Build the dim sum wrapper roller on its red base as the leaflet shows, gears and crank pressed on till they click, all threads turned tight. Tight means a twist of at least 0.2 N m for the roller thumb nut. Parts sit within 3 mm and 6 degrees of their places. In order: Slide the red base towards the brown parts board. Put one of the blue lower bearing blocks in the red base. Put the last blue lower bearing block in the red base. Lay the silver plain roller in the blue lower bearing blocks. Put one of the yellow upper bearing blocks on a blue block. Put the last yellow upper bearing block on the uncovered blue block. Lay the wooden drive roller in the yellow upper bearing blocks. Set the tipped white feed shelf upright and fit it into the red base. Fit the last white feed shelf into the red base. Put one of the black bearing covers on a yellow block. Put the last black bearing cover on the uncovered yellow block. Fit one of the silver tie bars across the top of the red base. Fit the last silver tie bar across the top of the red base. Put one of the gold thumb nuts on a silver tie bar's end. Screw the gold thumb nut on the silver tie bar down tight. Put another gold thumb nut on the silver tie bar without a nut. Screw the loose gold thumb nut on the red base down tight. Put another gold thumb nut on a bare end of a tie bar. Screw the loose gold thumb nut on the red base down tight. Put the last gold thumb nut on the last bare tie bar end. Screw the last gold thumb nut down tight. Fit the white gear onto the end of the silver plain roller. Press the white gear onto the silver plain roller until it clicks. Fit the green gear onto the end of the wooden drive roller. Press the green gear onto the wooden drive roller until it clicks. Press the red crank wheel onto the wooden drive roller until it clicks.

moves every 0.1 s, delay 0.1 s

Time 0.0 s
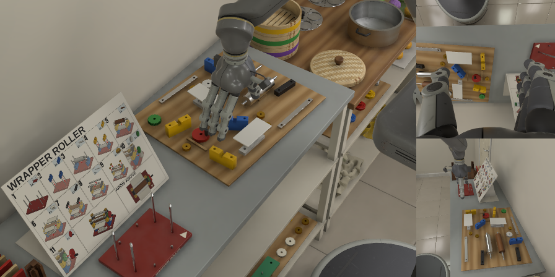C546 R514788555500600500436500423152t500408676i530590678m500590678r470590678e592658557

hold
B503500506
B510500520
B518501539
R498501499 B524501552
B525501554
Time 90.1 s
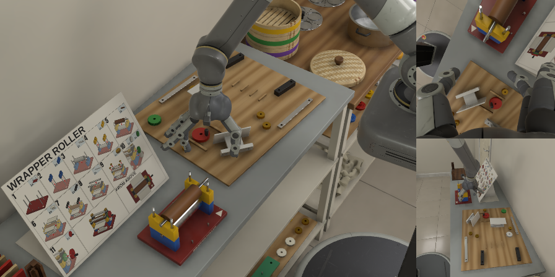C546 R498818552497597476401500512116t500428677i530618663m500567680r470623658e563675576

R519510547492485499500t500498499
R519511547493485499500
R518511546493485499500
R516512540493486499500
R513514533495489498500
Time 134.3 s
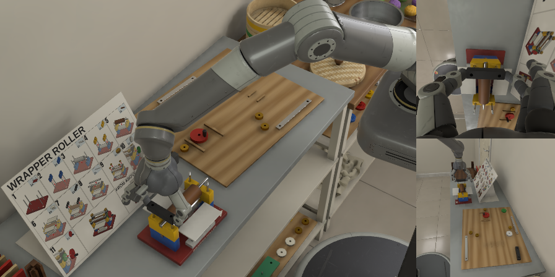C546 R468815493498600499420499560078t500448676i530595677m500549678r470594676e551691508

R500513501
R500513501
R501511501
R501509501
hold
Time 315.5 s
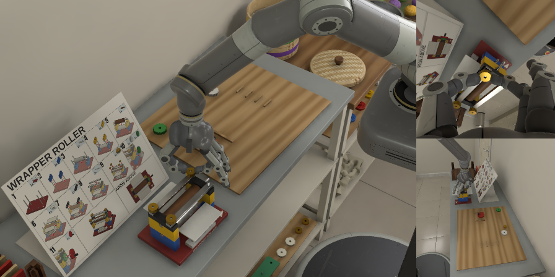C546 R485818527496599489600504505020t500477657i530595676m500520660r470595676e556680515

R500500501502446506500m500502500
R500500501502447506500i500515492r500514492
R501500500502447506500i500519489r500519489
R499499500502447506500i500523485r500520488
R499500500501447506500i500516489r500518488
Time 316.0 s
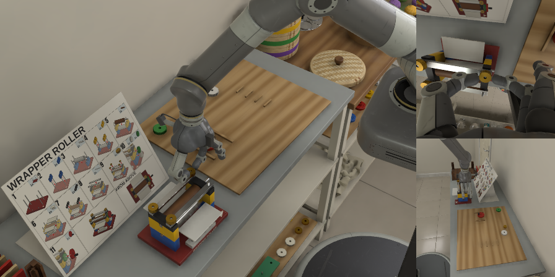C546 R485818527496599489546511588025t500475657i530609669m500523660r470608669e555677527

R499500500501446506500i500512491r500512491
R500500501502446506500r500508493
R500500500502447506500i500503497
R500500500502447506500r500502498
R500500500502447506500
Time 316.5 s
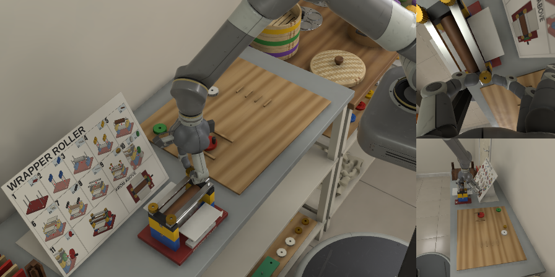C546 R485818527496599489439506579025t500475657i530622659m500523660r470623658e554676542

R500500500502447505500i500504497r500501499
R501500500502447505500
R500500500501447506500i500504496
R500500499501447506500i500501499e499505525
R500500500502447506500
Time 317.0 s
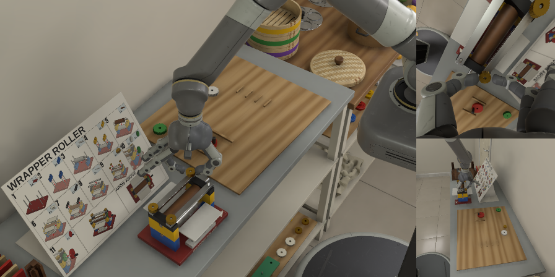C546 R485818526496599488401495488025t500475657i530625656m500523660r470624657e553678554

R500500500502447506500
R501500499502447506500
R501499500502447506500
R501500500502447506500
R500500500502447506500
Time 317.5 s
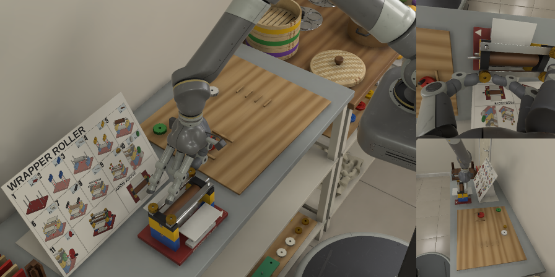C546 R485818526496599489450488414025t500475657i530625657m500523660r470624657e553680562

R500500500502447506500
R501500500502447506500
R501501500502447506500
R500500500502447506500
R500500500502448506500
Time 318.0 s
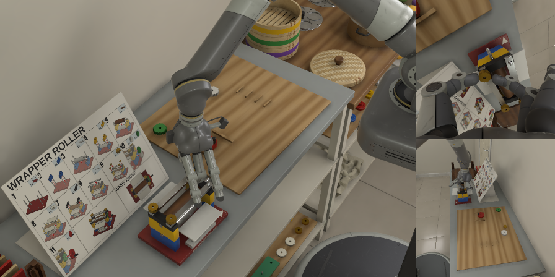C546 R485818526496599489549492413025t500475657i530625657m500523660r470624657e553685572

R500500500502452505500
R501500501501469503500
R500500500500489501500
hold
R500500500500500500500
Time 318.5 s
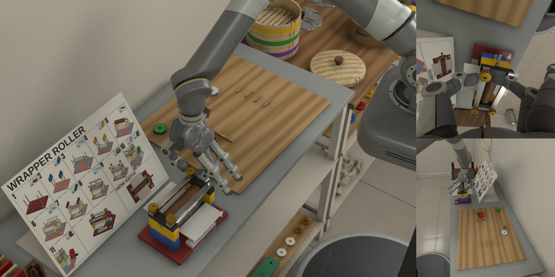C546 R485818526496599489589498454025t500475657i530625657m500523660r470624657e553688577

hold
hold
R501500500500502500500t500503501m500497500
R501500499500503500500t500505501m500495500
R500500499500503500500t500505500m500495500
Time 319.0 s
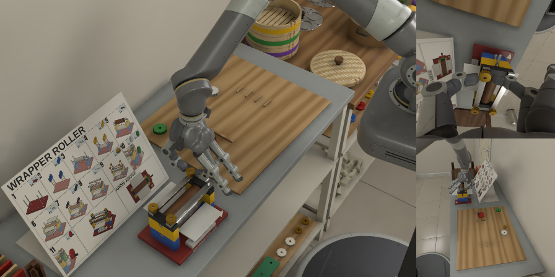C546 R485818527496599489588498453023t500475658i530625657m500522660r470624657e553688577

R500500500500506499500t500499500m500495500
R500500500499523497500t500501499m500498499
R500500500498541495500t500502498i500496504m500495497r500497503
R500500500498550494500t500503498i500494505r500496504
R500500500498553494500t500504499i500494505r500495505
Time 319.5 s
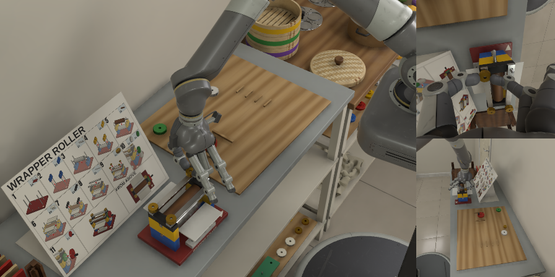C546 R485818526497599488559493419018t500477658i530623658m500518660r470624658e553686574

R500500500498554494500m500496499r500493506
R500500500498554494500i500495503r500495504e500493485
R500501499498553494500t500503499i500495504r500498501
R500501499498553494500r500499501
R500501500498553494500r500497502
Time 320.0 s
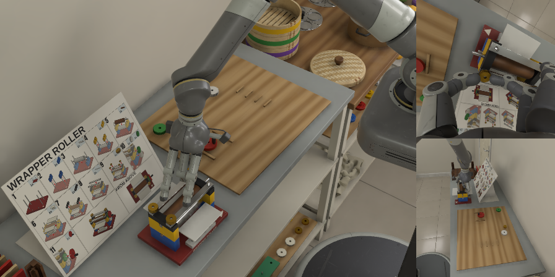C546 R485818527496599488451488413017t500477658i530615665m500518660r470617663e553681564

R500501500498553493500
R500501500498553493500r500499500
R500501500498553494500r500499500
R500501500498553494500
R501501500498553494500
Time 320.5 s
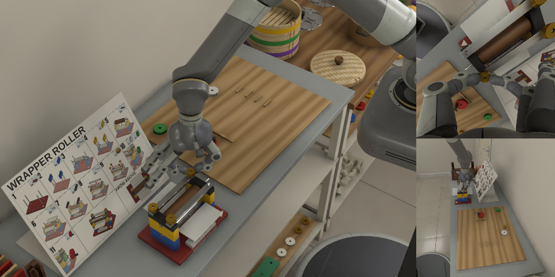C546 R485817527496599488400496497017t500477658i530614666m500518659r470614665e553678553

R501502500498553494500
R501502500498553493500
R501502500498554493500
R501502499498554493500t500504498i500499501m500495499r500498502
R502502499498553494500i500498501r500496503
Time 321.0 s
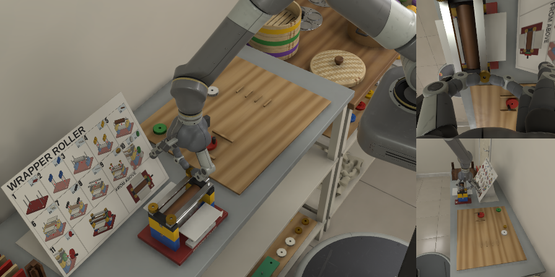C546 R485817527496599488438507578017t500477658i530614666m500518659r470613666e554676544

R502502499498553494500t500505497m500494498r500495504
R502502499498553493500t500506497i500498501m500493498r500495503
R501502498498553493500i500495503r500495503e500502480
R501502498498553493500t500507496i500494504m500492497r500495503
R501502498498553494500i500493504m500491497r500495503
